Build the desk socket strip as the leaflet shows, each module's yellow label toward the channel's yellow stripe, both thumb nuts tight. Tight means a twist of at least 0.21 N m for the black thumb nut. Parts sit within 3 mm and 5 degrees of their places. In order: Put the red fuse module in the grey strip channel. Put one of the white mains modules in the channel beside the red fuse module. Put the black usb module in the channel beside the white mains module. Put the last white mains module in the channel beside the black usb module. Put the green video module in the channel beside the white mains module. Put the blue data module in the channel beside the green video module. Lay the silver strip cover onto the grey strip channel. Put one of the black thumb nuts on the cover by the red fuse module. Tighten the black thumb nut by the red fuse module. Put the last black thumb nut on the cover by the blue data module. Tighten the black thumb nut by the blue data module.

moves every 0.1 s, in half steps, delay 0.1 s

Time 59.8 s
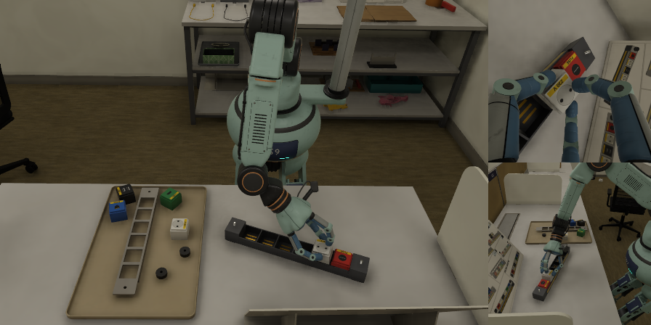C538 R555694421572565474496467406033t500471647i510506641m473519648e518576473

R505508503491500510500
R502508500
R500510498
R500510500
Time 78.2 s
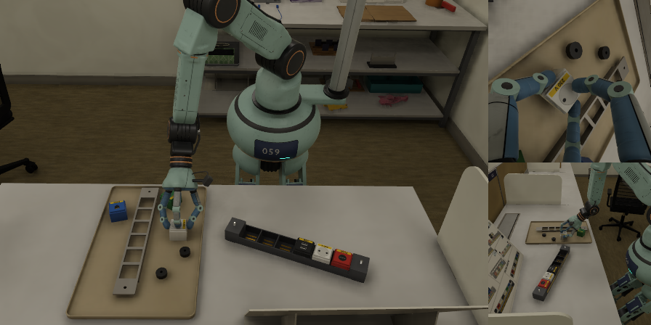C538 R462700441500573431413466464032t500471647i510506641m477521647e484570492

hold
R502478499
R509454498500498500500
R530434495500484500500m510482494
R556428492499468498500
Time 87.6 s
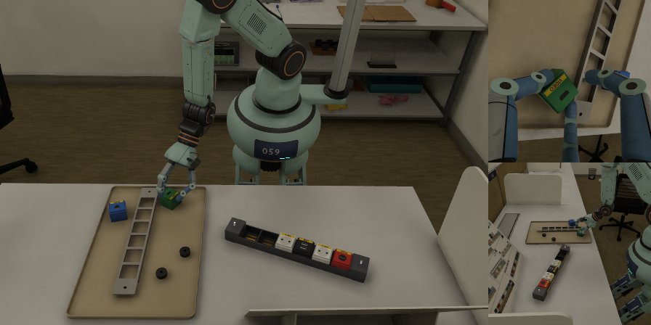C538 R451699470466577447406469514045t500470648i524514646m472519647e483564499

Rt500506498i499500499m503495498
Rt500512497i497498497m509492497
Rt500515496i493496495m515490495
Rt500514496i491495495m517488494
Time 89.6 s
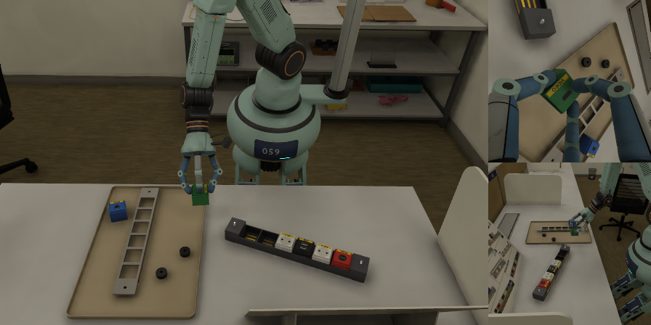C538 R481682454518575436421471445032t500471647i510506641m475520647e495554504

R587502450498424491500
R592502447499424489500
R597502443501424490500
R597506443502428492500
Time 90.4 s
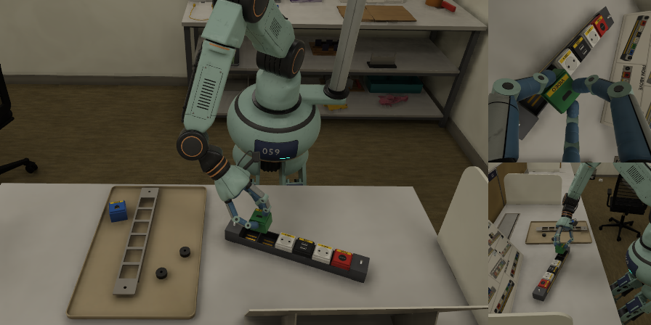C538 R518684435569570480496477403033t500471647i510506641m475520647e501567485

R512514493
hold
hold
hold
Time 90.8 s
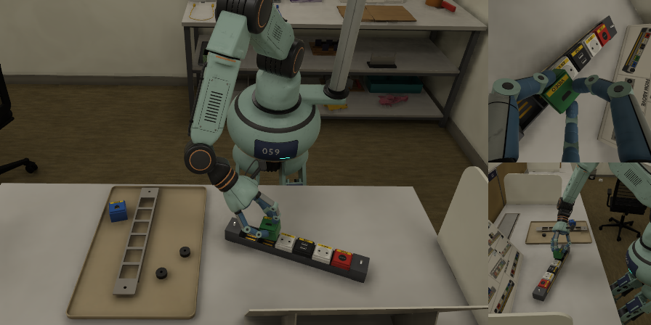C538 R522687433570570485501477403033t500471647i510506641m473519647e502570481

R498502501500502500500
R497504503504504501500
R499506504504504501500
R500510502502502500500
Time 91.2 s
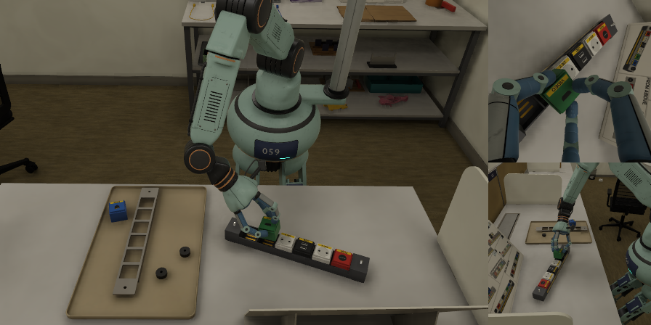C538 R521688433570570484500478402033t500471647i510506641m473519647e502570481

R500512502
R500512500
R500512500
R500510500
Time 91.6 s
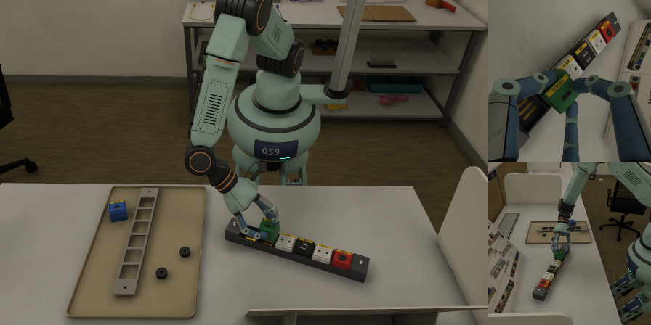C538 R521690433569570484499479402033t500471647i510506641m473519647e501572480

R500510500
R500512500
R498510500
R494506500
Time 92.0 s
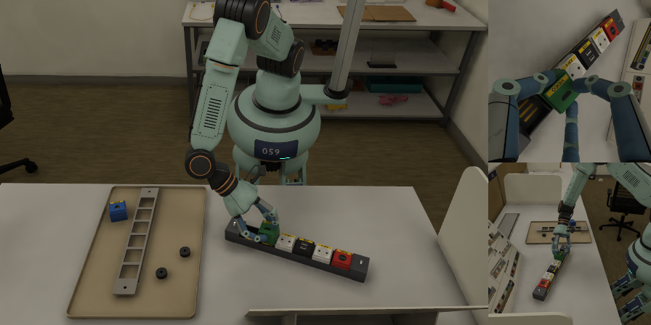C538 R521693433569570484499479402033t500471647i510506641m473519647e501573479

R494502500
R496500499500500502500
R499500498497500505500
R504502501493500511500
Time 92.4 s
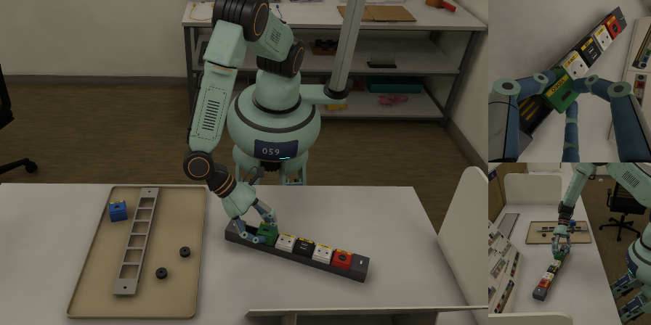C538 R520693433569571484499479402033t500471647i510506641m473519647e500574479

R507506504490500514500
R507506504488500515500
R505508505488500513500
R503508503494500509500
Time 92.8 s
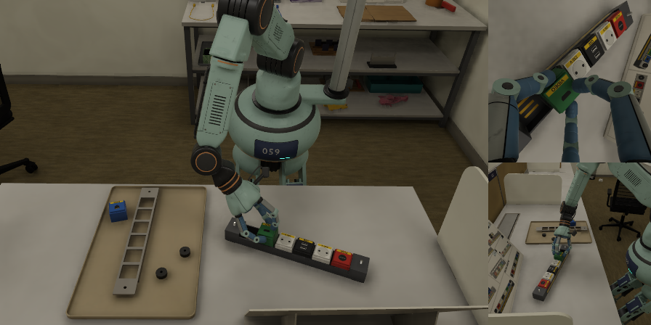C538 R522695434561576478502471404033t500471647i510506641m473519647e504569481

R502510500
R502510499
R502510500
R500510500
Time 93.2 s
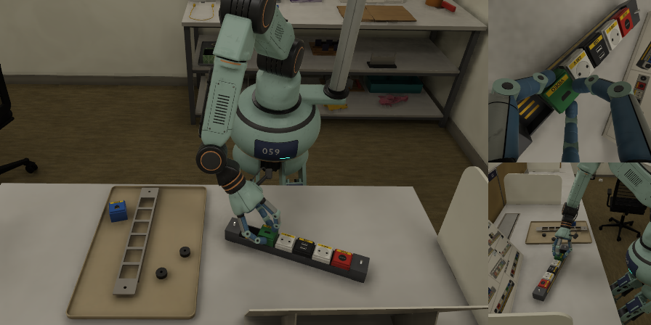C538 R522697434560577477502470405033t500471647i510506641m473519647e504570481

R500512500
R502512500
hold
hold
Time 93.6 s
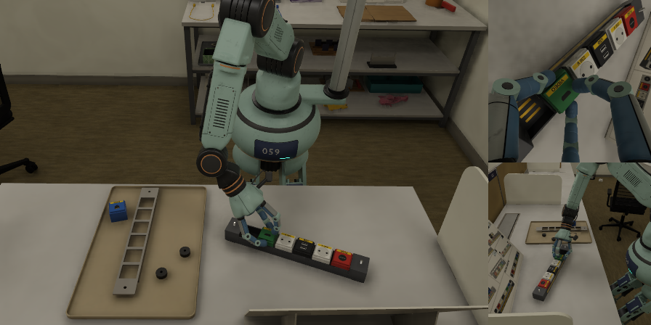C538 R522699434560577477502470405033t500471647i510506641m473519647e504572479

hold
Rt500510497m510489496
Rt500503499m503496499
Rt500499500i501501500m499500500
Rt500496500i503502500m497501500
Rt500495500i507504501m495501500
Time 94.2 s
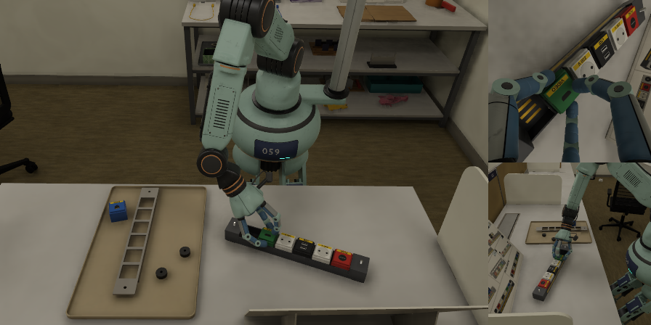C538 R522699434559577477502470405035t500470647i510506641m472520647e504572479

Rt500487499i520511504m488504499
Rt500491499i520511504m490503499
Ri516509504m497500500
Rt500500501i509505502m502498500
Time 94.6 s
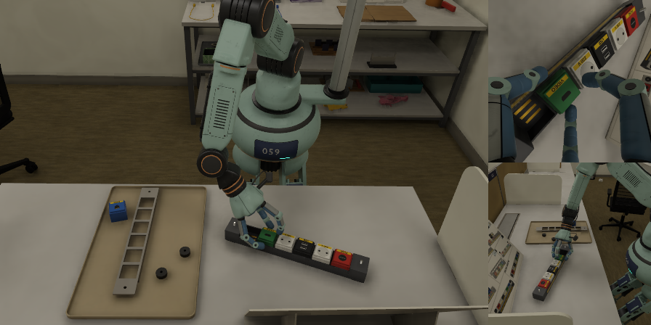C538 R522699434560577477502470405060t500459647i526515645m463523646e504572479

Rt500501500m503497500
R498496500
R496478501
R487458503500496500500i501500500
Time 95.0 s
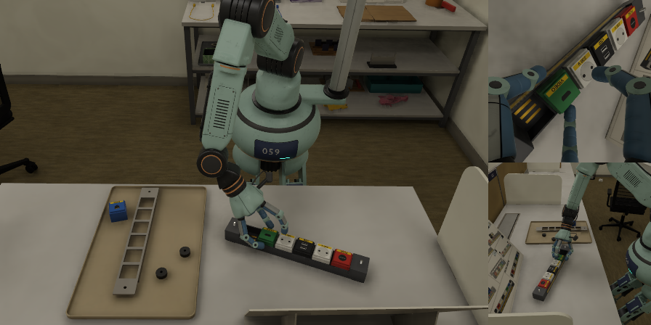C538 R522699434560577477502470405065t500459647i534520646m464521646e504572479

R465448507500474500500
R442448510498452500500
R425464512500438500500
R420482512502430499500
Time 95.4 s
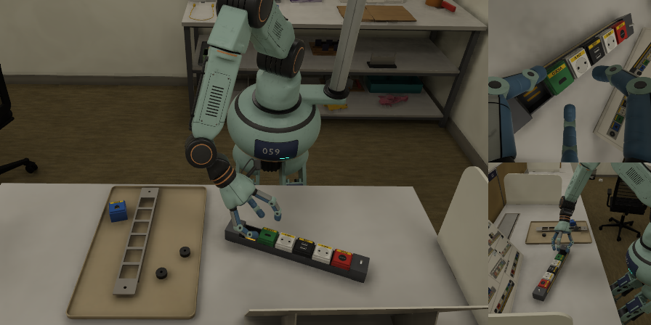C538 R513687436563577490524468408065t500459646i535520646m465521646e500569483

R422492515502426499500
R426498514502426500500
R431500511502426500500
R437502511502428499500
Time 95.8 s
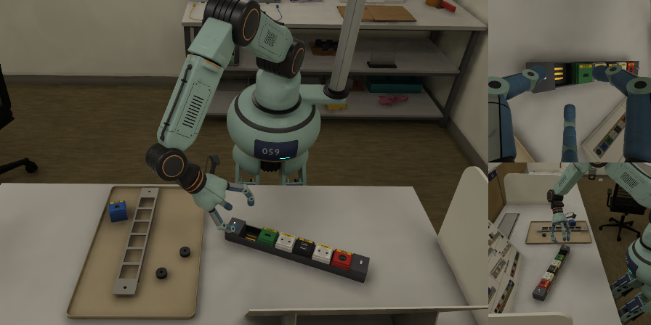C538 R498685440561576521564469430065t500459646i535520646m465520646e495578479

R439502511502426499500
R442502510500426500500
R444502510500426500500
R445502513502426500500
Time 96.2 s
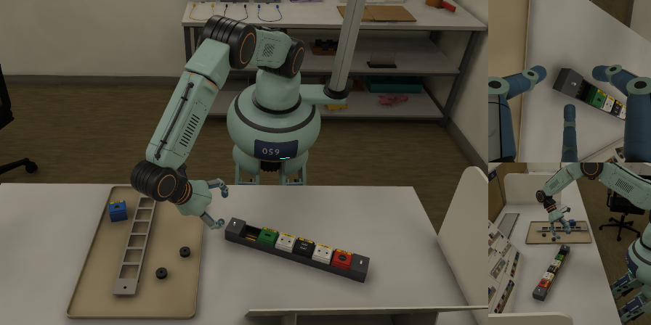C538 R484685443542576550591468472065t500459646i535520646m465520646e494588473

R446502511502426500500
R448502511502426500500
R445502513502424500500
R448500511502426500500
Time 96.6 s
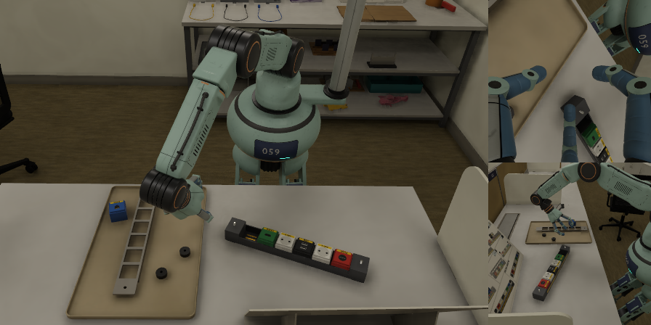C538 R471686446511575565592467523065t500459646i535520646m465520646e497591470

R445500513501426502500
R445500513501426502500
R445500515502424500500
R444500517501424502500
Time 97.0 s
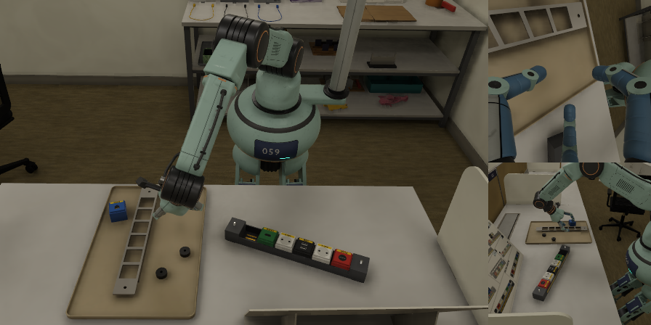C538 R458686449476575562567467566065t500459646i535520646m465520646e502585472

R442500516501426502500
R438500517501424502500
R436500516501426502500
R435500518502426500500
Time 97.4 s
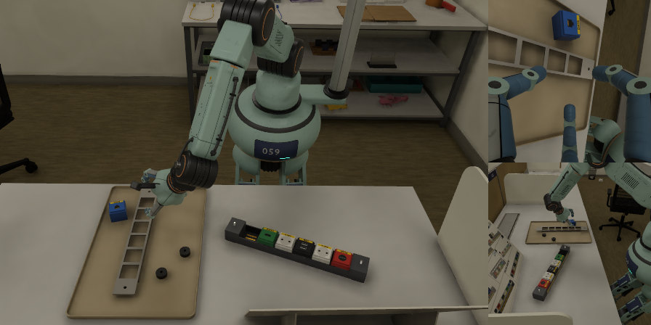C538 R444685452446574541523466591065t500459646i535520646m465520646e504574477

R435502520500430500500
R437502519500436502500
R442504518500442502500
R448506516500450500500
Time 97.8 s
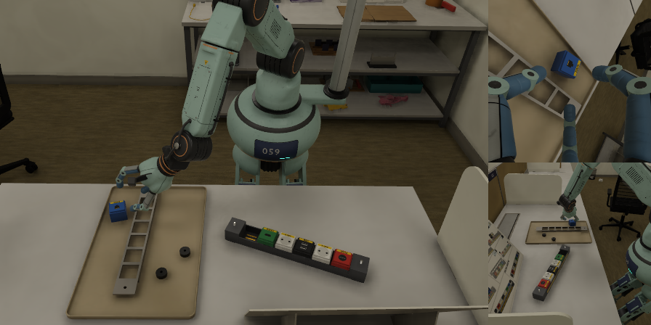C538 R428685455432573506471466590065t500459646i535520646m465520646e498565488

R453508515500458500500
R457508514500466500500
R464510511500472500500
R473512509500480500500
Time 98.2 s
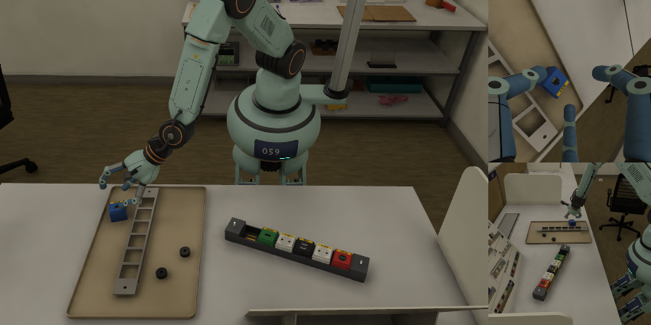C538 R418687457433573486447466578065t500459646i535520646m465520646e491565492

R480516505500488500500
R485518502500494500500
R491512502
hold
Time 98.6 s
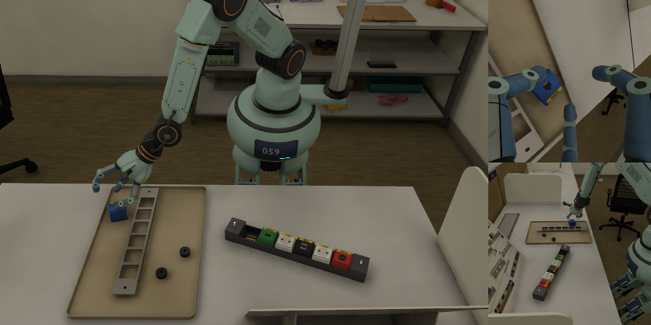C538 R414690458435573481441466573065t500459646i535520646m465520646e487567493

hold
R502502499
R502514499500498500500
R502526499500496500500
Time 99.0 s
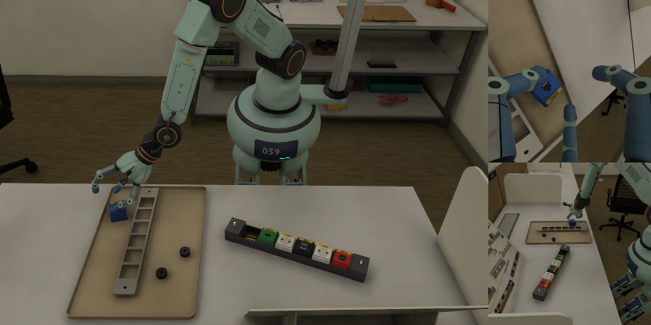C538 R414691458434573481441466573065t500459646i535520646m465520646e487568492

R500532500
R500532500t500506500i495497500m505497500
R502524500t500512500i490494500m510494500
R502518500t500512500i490494500m510494500
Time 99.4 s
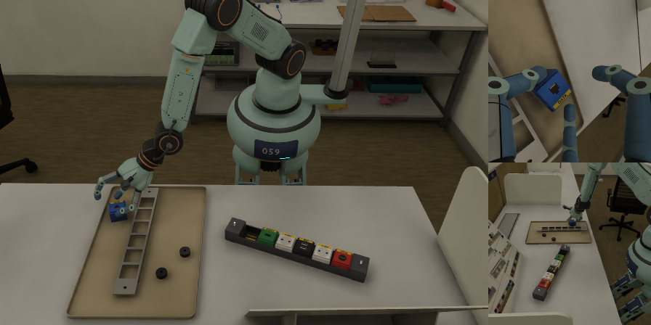C538 R414698458435573480440466572059t500462646i533519646m467519646e484573490

R500510500t500512500i490494500m510494500
Rt500498500i490494500m498500500
Ri490494500
Rt500505499i498499499m504493498
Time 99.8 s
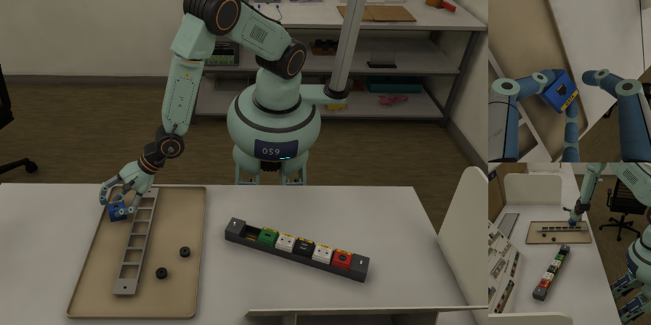C538 R415699458435573480440466572043t500470647i522512647m473520648e484573489

Rt500512497i496498496m511491496
Rt500515495i493496494m517489494
Rt500514495i492496495m517488493
Ri495497498m514485494
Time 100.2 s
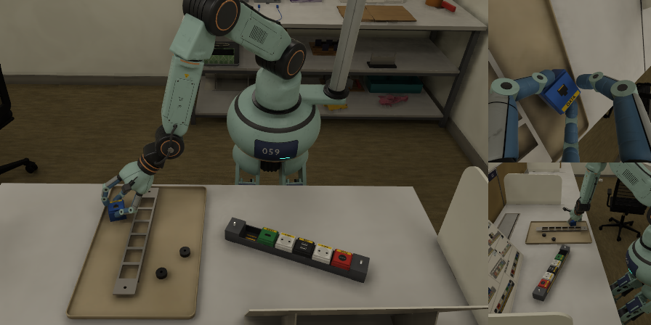C538 R414700458435573480440466572035t500471646i513507642m475521646e483574489

Rt500512496
Rm510483495
hold
hold
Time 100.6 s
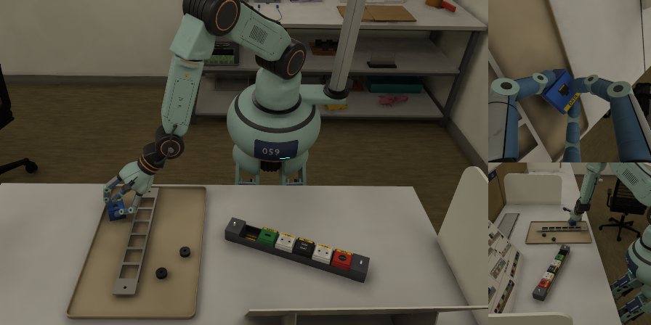C538 R414700458435573480440466572032t500471646i510506641m476521646e483574489

R502478499m510482494
R509456498
R528438495500504500500
R552432489501512502500
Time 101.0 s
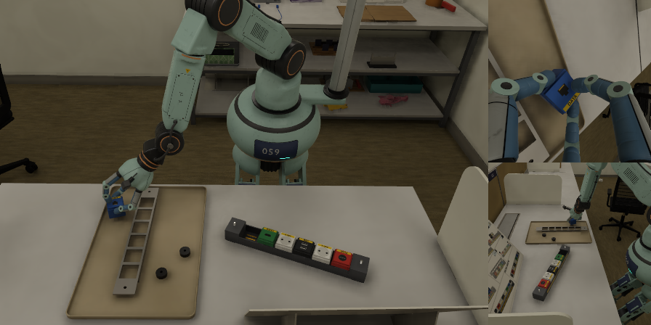C538 R416694458435573480440466572032t500471647i510505641m475520646e488567492

R582444480503518503500
R604466475504520501500
R617484472504524501500
R623496472504526501500
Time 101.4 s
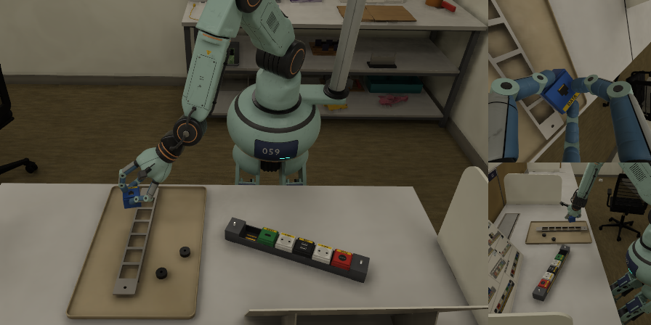C538 R431683455432572488448464578032t500471647i510505641m475520646e500561491

R625502472506528501500t500513496m510482494
R623502472506530501500
R623504472506530501500
R623504472506530501500
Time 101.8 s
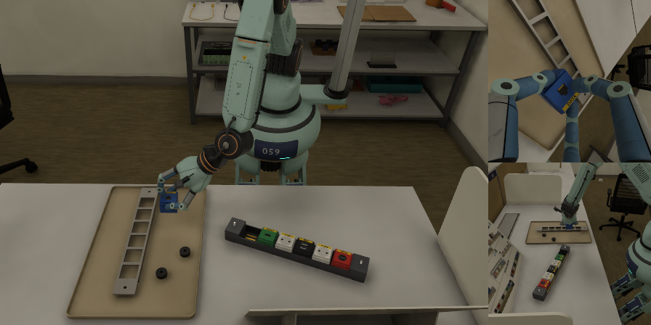C538 R457682449430571504465461585033t500470647i510505641m475519646e515561485

R625502472504530501500
R623502472504528499500
R616504474504524499500
R612508475504522499500
